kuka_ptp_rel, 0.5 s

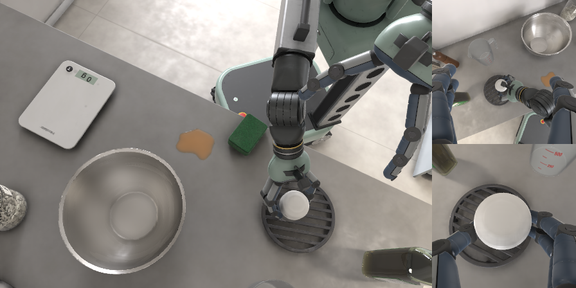R joints -62 86 252 22 -53 54, 371 574 82, 1 63 -78, 100 -1 0, 55, tips 0 -38 145, 12 34 147, -12 35 147. L joints 57 133 38 16 -97 60, 366 530 432, 53 31 -79, 37 -92 -12, 126, tips 0 75 145, 12 -74 147, -12 -74 147. Torso joints 715. Camera 602 630 828, -15 -31 -94, -95 32 4

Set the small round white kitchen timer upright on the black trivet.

R: PTP_REL {A1 -0.95, A2 -2.77, A3 7.1, A4 2.16, A5 2.03, A6 -3.36}
R: GRIP(40.4)
